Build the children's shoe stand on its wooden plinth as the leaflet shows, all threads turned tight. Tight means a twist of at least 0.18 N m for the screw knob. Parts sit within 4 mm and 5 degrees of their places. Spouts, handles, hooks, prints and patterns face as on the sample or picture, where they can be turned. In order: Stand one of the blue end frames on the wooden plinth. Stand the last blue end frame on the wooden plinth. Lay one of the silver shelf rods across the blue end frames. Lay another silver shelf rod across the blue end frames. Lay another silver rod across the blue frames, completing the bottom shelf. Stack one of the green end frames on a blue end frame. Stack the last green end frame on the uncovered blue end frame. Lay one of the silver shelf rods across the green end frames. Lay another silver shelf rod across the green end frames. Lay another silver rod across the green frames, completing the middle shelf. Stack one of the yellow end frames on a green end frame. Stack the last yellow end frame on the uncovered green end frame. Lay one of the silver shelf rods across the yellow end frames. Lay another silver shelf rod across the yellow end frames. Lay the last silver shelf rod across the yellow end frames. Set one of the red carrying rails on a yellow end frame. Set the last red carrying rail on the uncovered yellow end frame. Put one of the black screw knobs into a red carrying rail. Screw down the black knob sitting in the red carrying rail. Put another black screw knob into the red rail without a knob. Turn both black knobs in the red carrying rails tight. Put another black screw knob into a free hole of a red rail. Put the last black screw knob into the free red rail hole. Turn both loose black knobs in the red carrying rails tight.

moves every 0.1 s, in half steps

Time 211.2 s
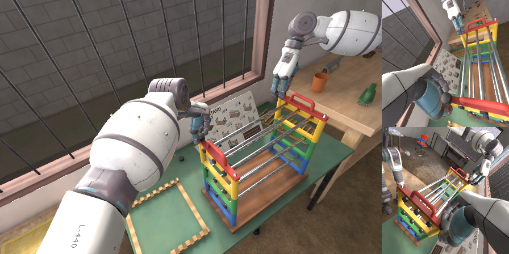C542 R585625430505600507432508427034t522530653i534585655m509585655e696590408 L492626376497600491468490406035t521470653i534415655m509414655e454568247

R500500500499428498500t500502500i499498500m500498500 L500498500503426501500t500498500i500503500m500503500
R500502500499452498500t500505500i499495500m500495500e454494510 L500500500503452501500t500495500i500505500m500506500
R500500500499476498500t500501500i500495500m500495500 L501500502503478501500i500506500
R500498500501492497500i500498500m500495500 L500500500t500496500i500506500m500506500
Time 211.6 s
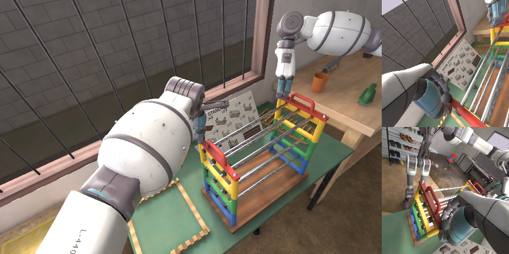C542 R584625430502600508463508408028t522532653i534581655m509581655e687590410 L492625376500600492504492400027t521467653i534419655m509419655e455566246

R502502499501500497500i500501500m500495500 Lt500501500i500501500m500506500
R500502500499504498500m500495500 L500502500500504500500t500499500i500502500m500501500
R500502500499514498500m500494500 L500502500500514500500t501494499i499504499m500501499
R498502501500538500500t500505499i500497499m500499499 L502504499500538500500t501490498i499506499m500503498
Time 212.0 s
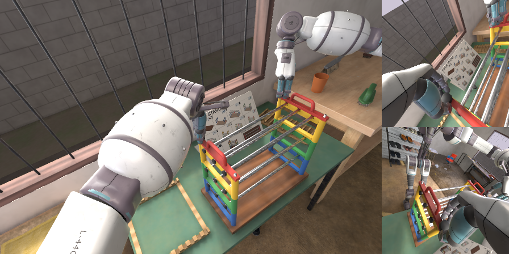C542 R585626430503600508459508409028t522531653i534581655m509576655e687590410 L492625376500600492500492400026t521467653i534420655m509422655e455566246

R498502501500562500500t500509498i500496499m500499498 L502502499500562500500t501490498i499505498e500506504
R501500502500576500500t501513498i499494499m500497498 L502502499500574500500t501490497i499506498m500504498
R501500502501580502500t501512498m500495498e569494484 L502502499500578500500t501489497
R501500502501582502500i499495499m499493498 L502500499497582499500i499507498m500505498
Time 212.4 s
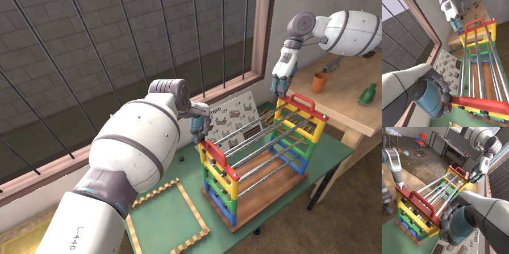C542 R584626430508600505421509439023t522534653i533579654m509578655e698590407 L492626376495600493454492412024t521465653i534421655m509422654e454569248

R500500500501586502500 L502500499497586499500
R498500501501588502500e563486478 L502500499500588500500e508514560
R501500502502588504500 L502500499500588500500
R501500502502588504500 L501500497498586501500e513506571
